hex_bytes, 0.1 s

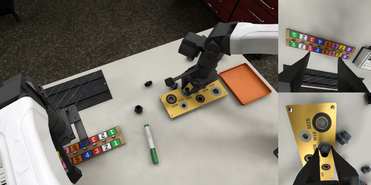R 166 577 315, 0 100 0, -53 0 85, 34. L -205 497 80, -5 100 -2, -88 -5 -47, 75. Camera 612, -2 88 47, 100 3 0

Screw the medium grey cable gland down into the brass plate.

8007FB804800800800772800801800800800800000
